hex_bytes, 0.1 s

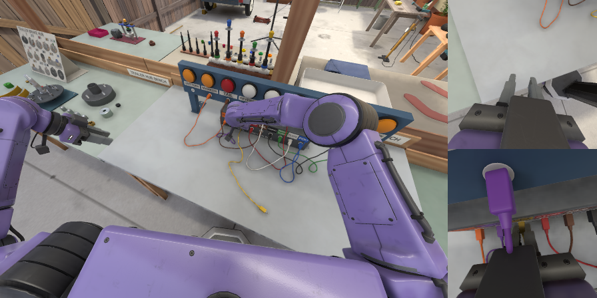R 92 566 520, 22 85 48, 92 -1 -40, 12. L -441 440 348, 40 86 31, 62 0 -79, 29. Base. Head 7 56. Camera 624, 0 83 56, 100 0 0

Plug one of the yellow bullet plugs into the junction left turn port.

7FC8037FD7FB7F77FDFFF800800800800800800B038068007FF800800
